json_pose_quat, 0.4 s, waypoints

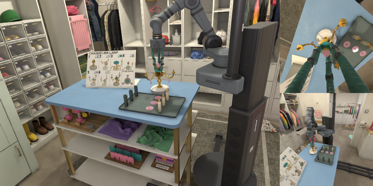R 456 162 180, 1 0 -100, -100 -10 -1, 37. Base. Camera -483 1107 599, 71 -57 -41, -65 -75 -9
{"arm": {"position": [0.456, 0.162, 0.180], "rotation": [0.004, -0.741, 0.672, -0.004], "gripper": 0.037}, "base": [0.000, 0.000, 0.000]}

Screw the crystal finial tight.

{"arm": {"rotation": [0.002, -0.954, 0.300, -0.002]}}
